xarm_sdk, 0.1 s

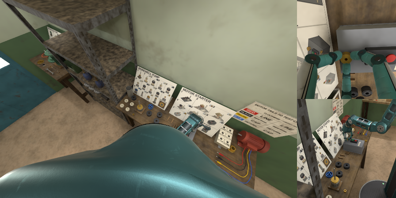R 390 -295 101, 0 0 -100, -55 83 -1, 20, tips 0 -20 151, 16 9 151, -15 9 151. Base. Camera 97 12 927, 51 9 -85, 17 -99 0
arm.set_servo_cartesian([389.8, -294.6, 101.3, -179.7, 0.0, -146.5])
arm.set_gripper_position(114)
arm.move_thumb(0.0, -19.5, 151.1)
arm.move_index(15.7, 9.1, 150.7)
arm.move_middle(-14.7, 8.5, 150.6)
base.move(0.0, 0.0, 0.0)

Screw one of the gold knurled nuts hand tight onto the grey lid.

arm.set_servo_cartesian([390.8, -294.2, 100.3, -180.1, 0.1, -166.6])
arm.set_gripper_position(28)
arm.move_thumb(0.0, -11.9, 147.9)
arm.move_index(5.9, 2.2, 145.7)
arm.move_middle(-5.3, 2.0, 145.6)
